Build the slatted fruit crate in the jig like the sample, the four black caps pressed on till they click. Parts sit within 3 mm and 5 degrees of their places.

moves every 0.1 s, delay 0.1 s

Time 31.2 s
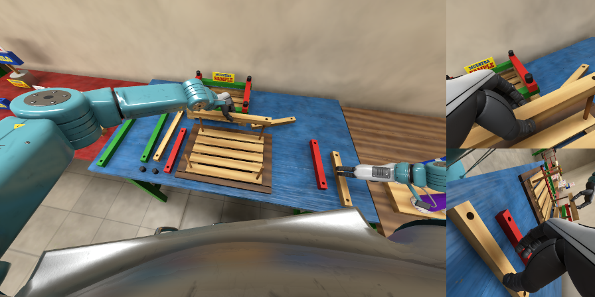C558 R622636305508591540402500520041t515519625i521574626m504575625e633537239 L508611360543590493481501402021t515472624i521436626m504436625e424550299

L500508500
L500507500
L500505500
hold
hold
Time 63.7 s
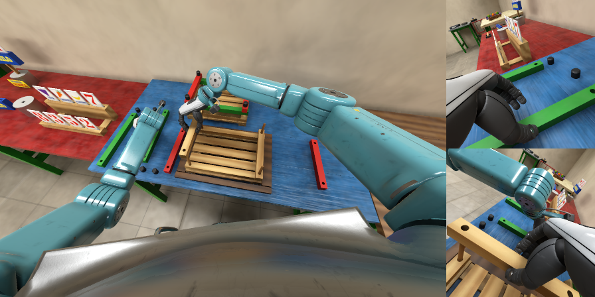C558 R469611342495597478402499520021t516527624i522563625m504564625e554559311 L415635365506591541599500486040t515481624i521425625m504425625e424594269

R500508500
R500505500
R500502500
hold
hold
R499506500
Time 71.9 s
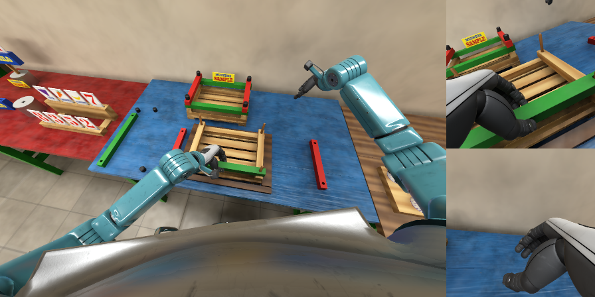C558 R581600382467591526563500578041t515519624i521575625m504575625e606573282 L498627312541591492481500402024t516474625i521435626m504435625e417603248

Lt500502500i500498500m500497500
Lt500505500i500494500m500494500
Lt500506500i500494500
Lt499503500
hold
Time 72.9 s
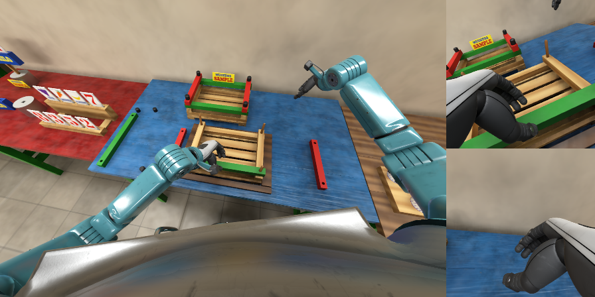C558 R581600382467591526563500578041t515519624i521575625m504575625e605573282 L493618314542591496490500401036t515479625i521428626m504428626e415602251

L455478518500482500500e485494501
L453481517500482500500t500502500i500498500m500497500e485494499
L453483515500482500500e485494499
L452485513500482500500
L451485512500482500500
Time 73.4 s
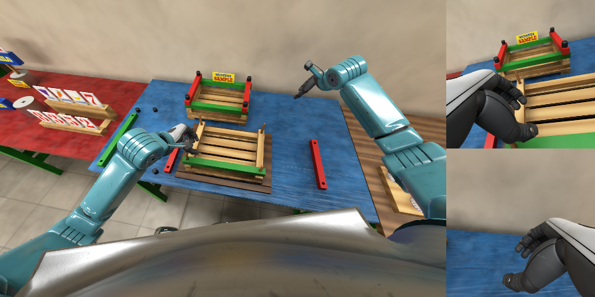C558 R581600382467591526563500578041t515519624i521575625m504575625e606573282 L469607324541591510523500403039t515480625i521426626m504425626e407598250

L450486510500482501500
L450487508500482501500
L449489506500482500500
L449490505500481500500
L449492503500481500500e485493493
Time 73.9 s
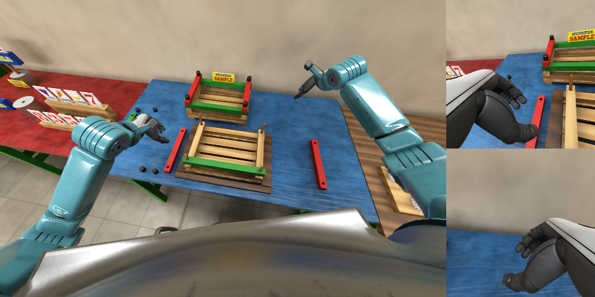C558 R581600382467591526563500578041t515519624i521575625m504575625e606573282 L441600329536590523554500416040t515481625i521426626m504425626e400595247

L449493501500482501500
L448495498500482501500
L448497496500482500500
L448500494500482500500
L449503492500482501500
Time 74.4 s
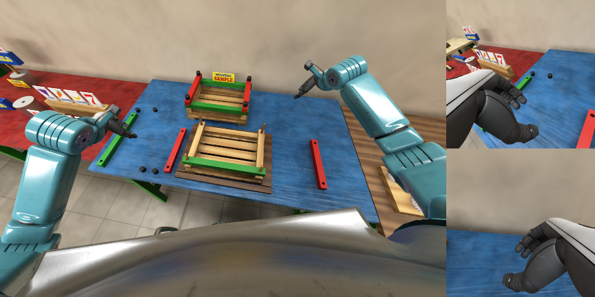C558 R581600382467591526563500578041t515519624i521575625m504575625e606573282 L413597329527590533579499439040t515481625i521426626m504425626e392592241

L451509489500482501500e491496481
L453516487500482500500e493498478
L461523487500483500500
L473529489500484501500
L485527493500488501500
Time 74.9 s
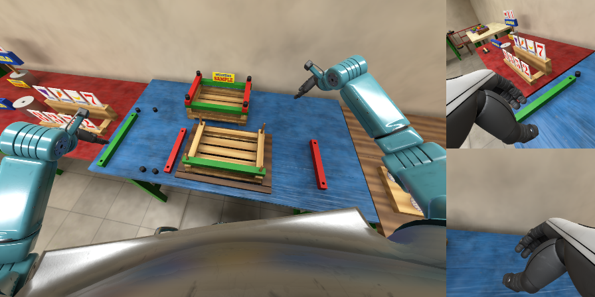C558 R581599382467591526563500578041t515519624i521575625m504575625e606573282 L389605324515590540594499467040t515481625i521426626m504425626e391593231

L494521497500492501500
L499512499
L501504500500499500500
L500500500
hold
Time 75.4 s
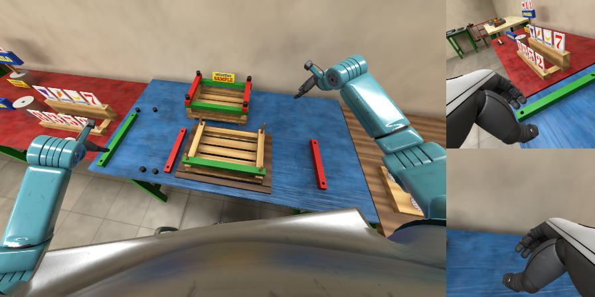C558 R581599382467591526563500578041t515519624i521575625m504575625e606573282 L386612323510590542597500477040t515481625i521426626m504425626e393595229

hold
B500504495
B500512485
B501523472
B502533459
B502542448
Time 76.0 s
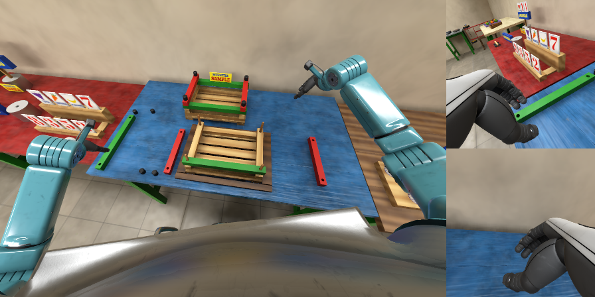C558 R580600382467591526563500578041t515519624i521575625m504575625e604573280 L386612323510590542597500477040t515481625i521426626m504425626e391595231

B503549439
B504555433
B505558429
B505559427
B505558427
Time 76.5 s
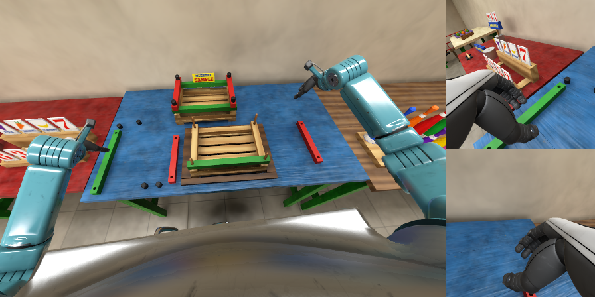C558 R581599382467591526563500578041t515519624i521575625m504575625e604573279 L386612323510590541597500477040t515481625i521426626m504425626e391595232

B504555431
B504551437
B503544446
B502536456
B501526467
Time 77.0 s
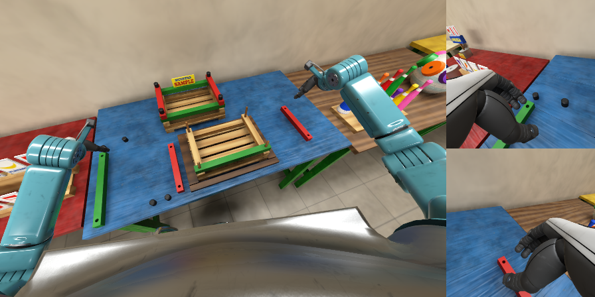C558 R581599382467591526563500578041t515519624i521575625m504575625e605573280 L386612323510590541597500477040t515481625i521426626m504425626e392595230

B501516480
B501505492
hold
hold
hold
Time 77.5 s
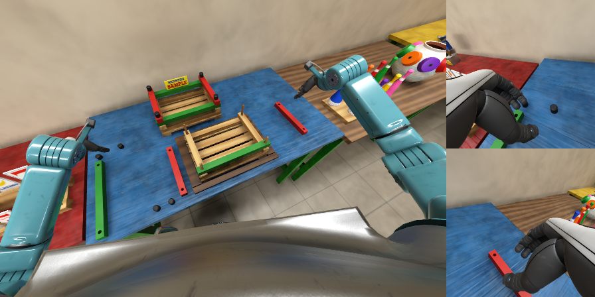C558 R581600382467591526563500578041t515519624i521575625m504575625e605573282 L386612323510590541597500477040t515481625i521426626m504425626e393595229

hold
hold
hold
R502510502500504500500 L498504492500496500500
R504521505500508500500 L495509482500491500500
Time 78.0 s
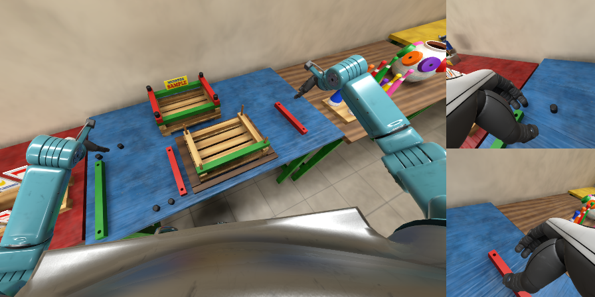C558 R581600382468591527563500578041t515519624i521575625m504575625e605574282 L386612322510590542597500477040t515481625i521426626m504425626e394595228

R506532507500511500500 L493514473500487500500
R509539509500514500500 L492518468500484500500
R509543510500516500500 L491520464500482500500
R508544510500517499500 L490521464500481500500e514505475
R507542509500516499500 L490522464500481500500e514504477
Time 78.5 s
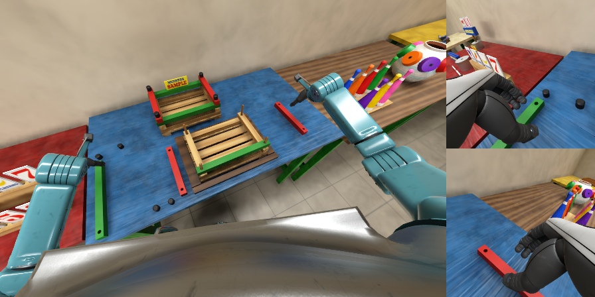C558 R585619386474591533580501560041t515519624i521575625m504575625e595581285 L381621306498590543600500505040t515481625i521426626m504425626e401599215

R506538507500514499500 L491522465500481500500e516504479
R505529505500510500500 L492522467500482500500
R503518503500507500500 L493522471500484501500
R501509501 L495518480500488501500
R500503500 L497513490499492500500
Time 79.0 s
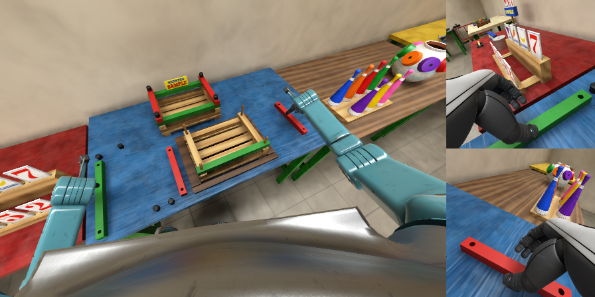C558 R588635389482591537590501543041t515519624i521575625m504575625e586584289 L376633289484590541593500536040t515481625i521426626m504425626e409601206

L499507496
L500502499500499500500
hold
hold
L500512501t500497500i500503500m500501500
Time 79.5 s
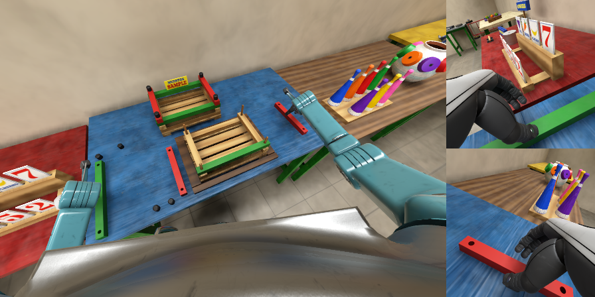C558 R588635389482591537590500543041t515519624i521575625m504575625e586584289 L375635287482590540591500541040t515481625i521426626m504425626e410601206

L500523501t500493499i499505499m500503499e503501499
L501524500t500497500i500502500m500501500e503501499
L500519500t500498500i500503500m500503500e503501500
L500515499t499502500i500504500m500505500e502501501
L499514500t498503501i500506500
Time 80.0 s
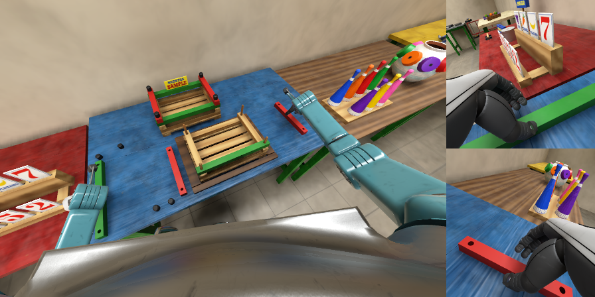C558 R587635390482591537590501543041t515519624i521575625m504575625e585584289 L375642288482589541591500540031t518475624i521430626m504428625e411602206

Lt496504501i500505500m500505500
L499513501498499500500t496505501i500505500m500505500
Li500506500m500505500
Li500505500m500505500
Li500506500m500505500
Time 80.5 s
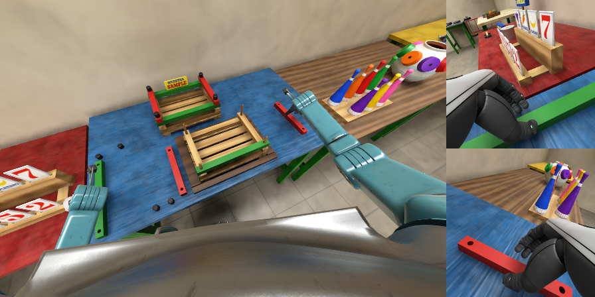C558 R587635389482591537590501543041t515519624i521575625m504575625e585584289 L375642288483589542591499541023t519475623i521439626m504436625e411601206

Li500506500m500505500
L499512501i500506500m500505500
Li500506500m500505500
Li500505500m500505500
L499507501498500501500i500502499m500505500
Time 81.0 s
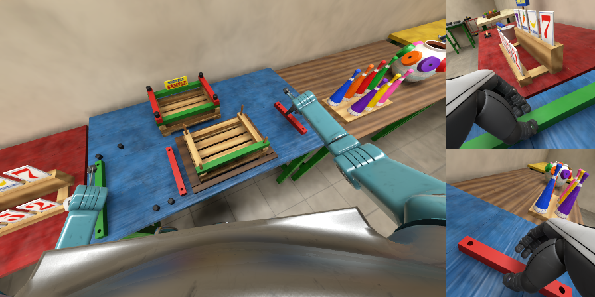C558 R587635389482591537590501543041t515519624i521575625m504575625e585584289 L375642288483589542591499541015t519475623i521446626m505444626e411601206

L500495502498502501500t496502502i500504499m500501500
L505480505498506500500t497495500i499507497m500502498
L513464511499511501500t499486497i499508496m500505497e487495502
L522458516500515501500t501483496i499507496m500506497e485495506
L530462522500516500500i500505498e489499514
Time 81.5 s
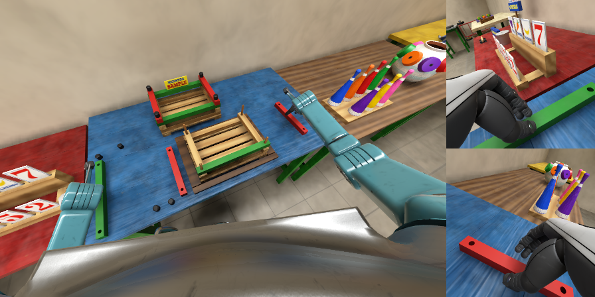C558 R588635389482591537590500543041t515519624i521575625m504575625e586584289 L379631291487590542596500529001t516469622i520457622m504449624e407600206

L535468526500517500500t499502502i501493503m500500502e493502521
L538473528500517500500t499500503e496504526
L539476529500517500500t500499502e499504530
L539479530500516499500t500495501e501504533
L540481531500516499500t500493500e503505534
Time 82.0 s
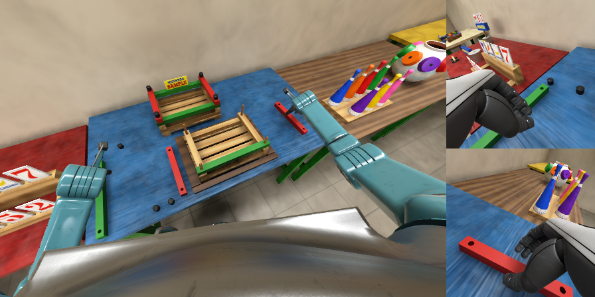C558 R588635389482591537590500543041t515519624i521575625m504575625e586584289 L399616305500590544600500499001t515466625i521450625m504450625e406602221

L541483531501517499500t500494500e506504535
L542485531501517499500t500494500e509503535
L542486531500517499500t500495498i499504499m500501499e511501536
L542487532500517500500t501489496i499508497m500503498e512499536
L542488532501517500500t501487495i499510496m500504498e514498535
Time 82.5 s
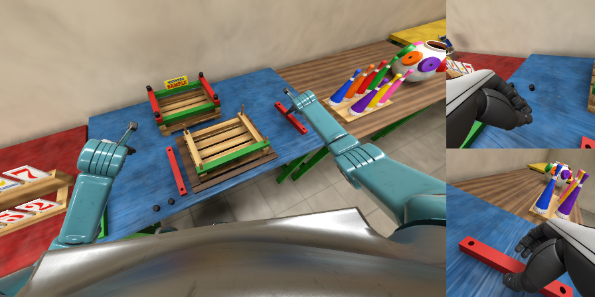C558 R588635389482591537590500543041t515519624i521575625m504575625e586584288 L422607321514590542595499469000t515459624i521449626m504450625e411603240

L543489532501516499500t501495499i500503499m500501500e515497533
L543490532500516499500t501497499e516495533
L543491533500517499500t501498499i500502499e516493531
L543493533500517499500e516492530
L543493532501517499500e512489530
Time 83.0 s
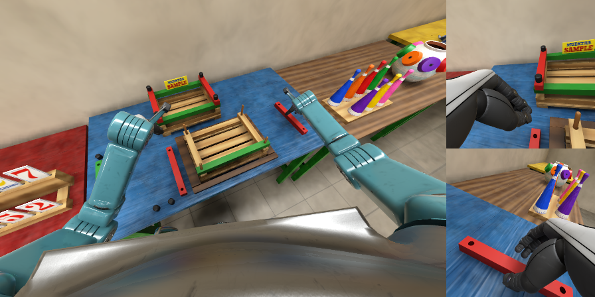C558 R588635389482591537590500543041t515519624i521575625m504575625e586584289 L446602338527590535581499441000t515459624i521450625m504451625e420600258

L543494532501517499500e506484532
L543496533501516499500e500478534
L543497533500516499500e498473535
L543499533500516499500e505475532
L542502533500517499500e515480526
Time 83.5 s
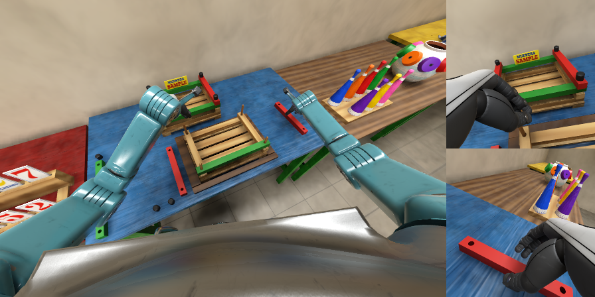C558 R588635389482591537590500543041t515519624i521575625m504575625e586584288 L470599355536590526559499420000t515459624i522450625m504451625e423588277

L539507530500516499500e520486519
L529513522501512499500e516492511
L518515514501508499500
L507510506
hold
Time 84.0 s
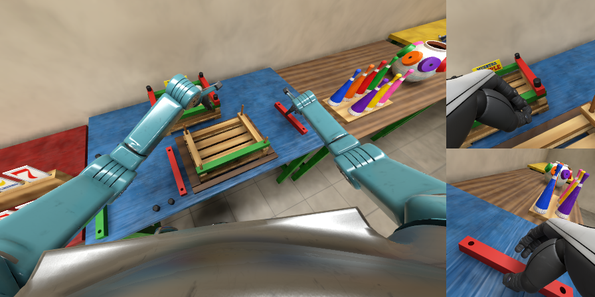C558 R588635389482591537590500543041t515519624i521575625m504575625e586584288 L487604366542589517540499408000t515459624i522450625m504451625e430583283

hold
hold
L492495494500496500500i499501499m500499500
L482492487500491500500t501506500i500493501m500491501
L470495478500487500500t500516501i501486501m500480501
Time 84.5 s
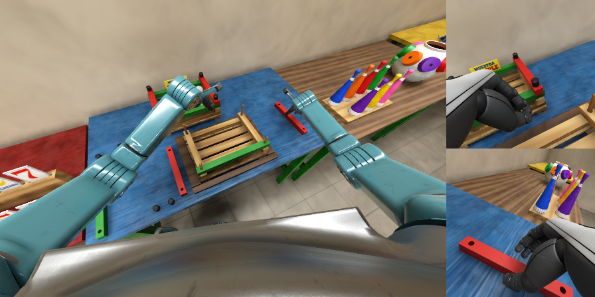C558 R588635389482591537590500543041t515519624i521575625m504575625e586584288 L484603365541589519544499410000t515459624i521449625m504450625e428585281

L461501471500484500500t500521500i501474501m500477500
L457506467500483500500t500516500i500482499
L456508467499482501500i499490499m500492500e476514473
L456510467499482501500e477512473
L456512467499482500500e479512471
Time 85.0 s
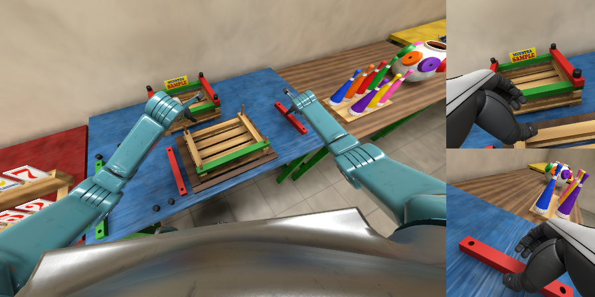C558 R588635389482591537590500543041t515519624i521575625m504575625e586584289 L463604350534589531568499427039t515480624i521426625m504426625e416593267

L456513467499482500500e480511469
L456512468499481501500e481508469
L457513468499481501500e482506469
L457514468499482501500e483505468
L457515468500482501500e483504467
